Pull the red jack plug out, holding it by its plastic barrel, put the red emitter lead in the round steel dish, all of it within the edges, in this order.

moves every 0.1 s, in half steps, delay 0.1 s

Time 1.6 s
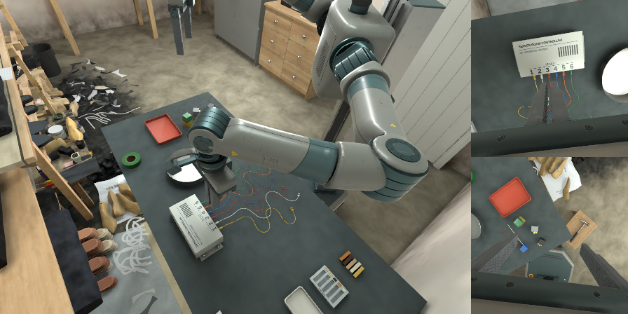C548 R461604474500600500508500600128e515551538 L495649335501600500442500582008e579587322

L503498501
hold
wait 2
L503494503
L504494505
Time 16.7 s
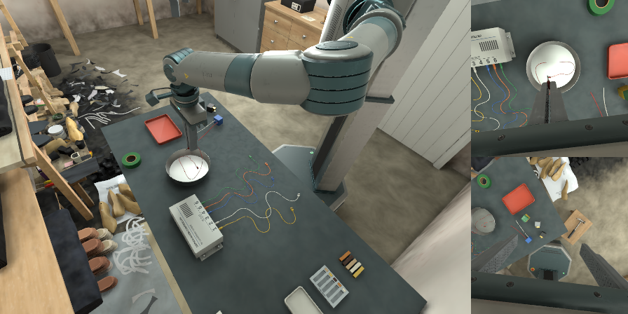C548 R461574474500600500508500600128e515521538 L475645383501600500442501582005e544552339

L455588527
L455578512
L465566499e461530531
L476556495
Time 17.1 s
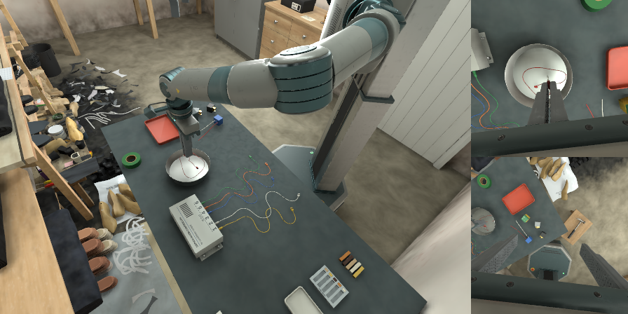C548 R460575474500600500508500600128e515521538 L469660388501600500442501582005e534558345

L490544496
L496532500
L500518500
hold
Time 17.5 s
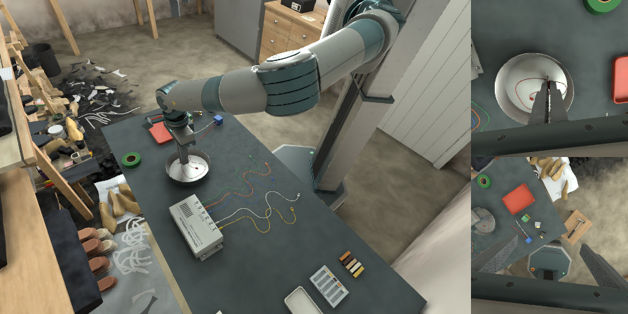C548 R461574474500600500508500600128e515521538 L466668387501600500442500582005e531561348

hold
L503498501
hold
hold
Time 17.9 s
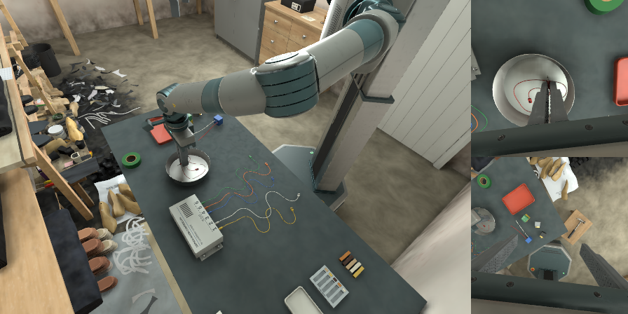C548 R461574474500600500508500600128e515521538 L465669387500600500442500582005e530562348

hold
hold
hold
hold
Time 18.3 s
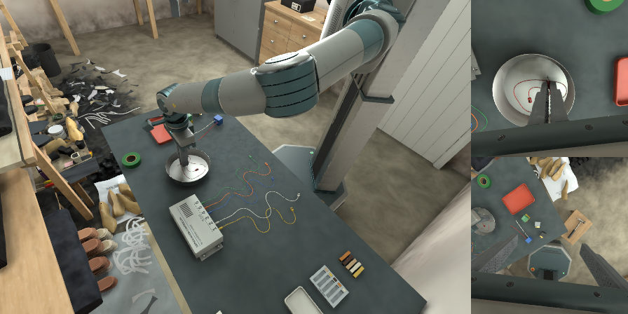C548 R461574474500600500508500600128e515521538 L465669387500600500442500582005e530562348

hold
hold
L503496501498500501515
hold
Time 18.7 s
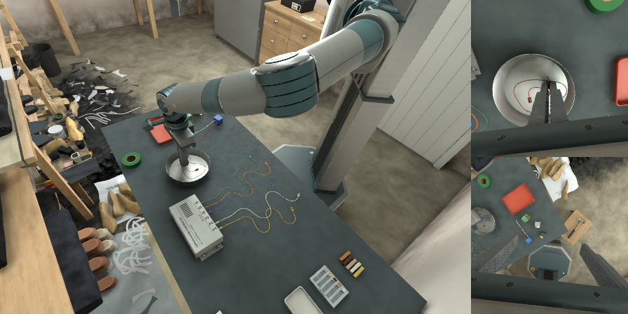C548 R461574474500600500508500600128e515521538 L465669387500600500442500582005e530562348

hold
L501492502
L501482502
L501460502
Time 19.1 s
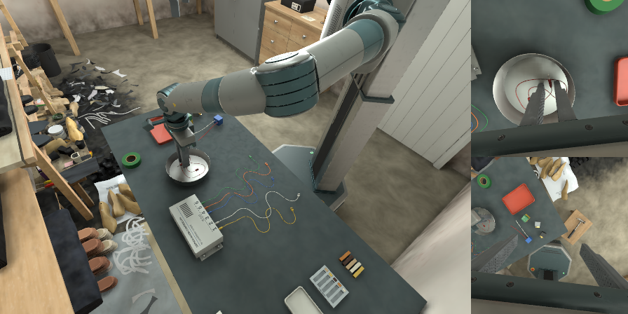C548 R461574474500600500508500600128e515521538 L466669387500600499442501582020e530562348

L503434501
L503406501
L503382503e516450491
L503374503e515448494
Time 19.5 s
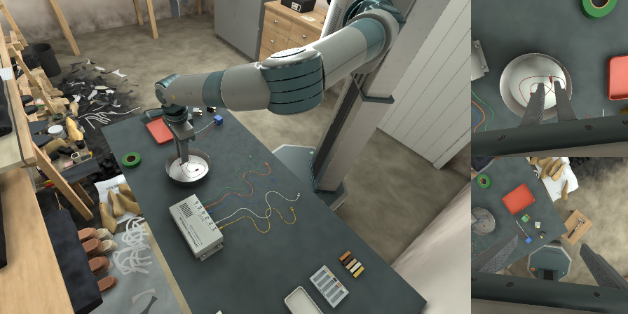C548 R461574474500600500508500600128e515521538 L465661387500600499442500582020e532559347

L503380501e512450497
L503404503
L503430501
L503458501
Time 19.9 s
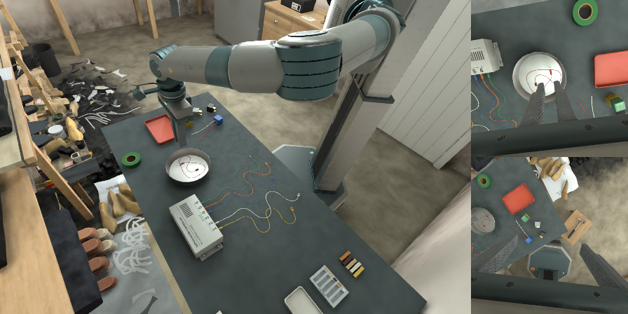C548 R461574474500600500508500600128e515521538 L465642387499600499442500582020e536550345

L503478501
hold
hold
hold
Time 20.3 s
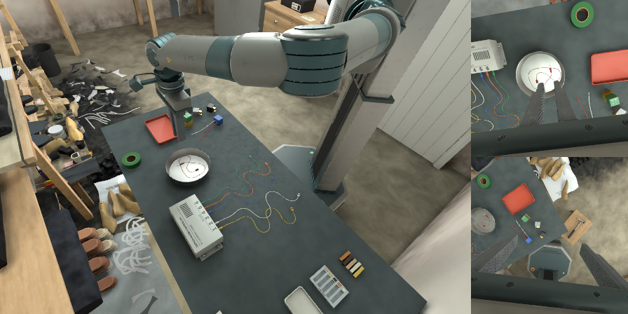C548 R461574474500600500508500600128e515521538 L465637387500600499442500582020e537549345

hold
hold
hold
hold
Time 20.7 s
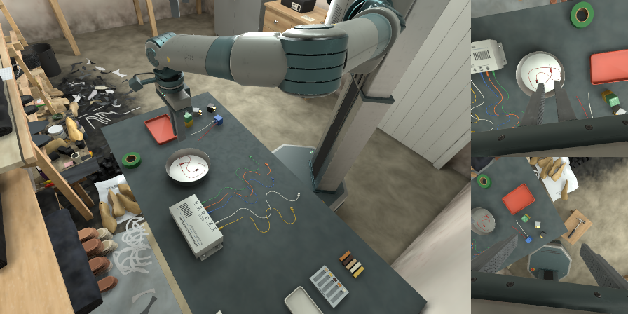C548 R461574474500600500508500600128e515521538 L465637387500600499442501582020e536548345

hold
hold
hold
hold
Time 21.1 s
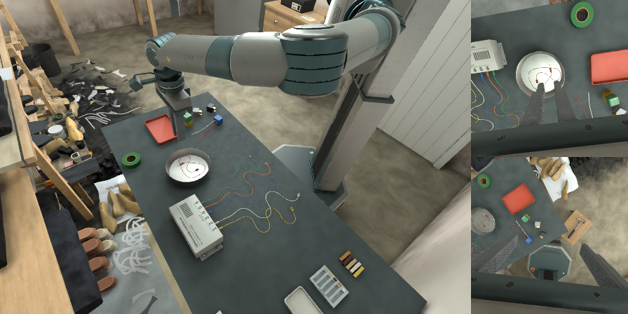C548 R461574474500600500508500600128e515521538 L465637387500600499442501582020e536548345

done
